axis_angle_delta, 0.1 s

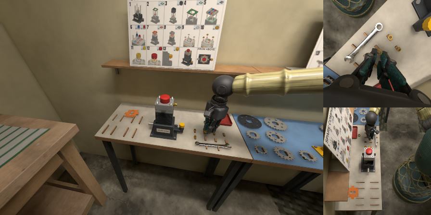R 589 -233 71, 0 1 -100, 91 40 1, 12. Camera 138 1 509, 82 2 -57, 2 -100 0

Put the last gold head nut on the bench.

position: -0.2 -0.7 -3.0; rotation: 0.02 0.02 -1.00 3.7; gripper: 0.0
